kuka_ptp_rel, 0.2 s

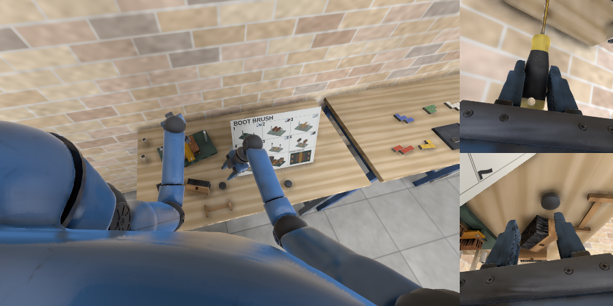R joints -33 20 75 26 -94 -100, 433 131 97, -22 38 -90, -71 -69 -12, 48. L joints 18 6 103 -20 -65 32, 572 450 193, 55 50 -67, -73 68 -9, 32. Torso joints 815. Base. Head 17 59. Camera 94 19 875, 49 15 -86, 29 -96 0

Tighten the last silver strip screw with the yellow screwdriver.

R: PTP_REL {A1 0.02, A2 0.07, A3 -0.14, A4 0.01, A5 0.04, A6 -0.04}
L: PTP_REL {A1 2.37, A2 -0.48, A3 0.75, A4 6.24, A5 1.44, A6 -8.25}
L: GRIP(0.4)
